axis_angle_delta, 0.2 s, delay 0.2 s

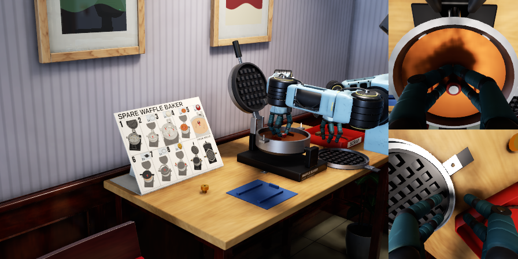R 448 -296 68, 0 0 -100, 83 -56 0, 33, tips 19 -25 131, 19 25 131, -19 25 131, -19 -24 131. L 518 -2 139, 0 0 -100, 0 -100 0, 0, tips 19 6 130, 19 -8 130, -19 -19 131, -19 21 131. Base. Camera -495 1502 664, 68 -68 -28, -71 -71 1

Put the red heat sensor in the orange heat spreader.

right position: 0.0 0.0 0.0; thumb: 0.0 0.1 0.0; index: 0.0 0.0 0.0; middle: 0.0 0.0 0.0; ring: 0.0 -0.1 0.0
left position: 0.0 0.0 0.0; rotation: 0.56 0.50 -0.65 0.1; gripper: 3.8; thumb: 0.0 2.1 0.0; index: 0.0 -2.0 0.1; middle: 0.0 -0.8 0.0; ring: 0.0 0.5 0.0
base: 0.0 0.0 0.0
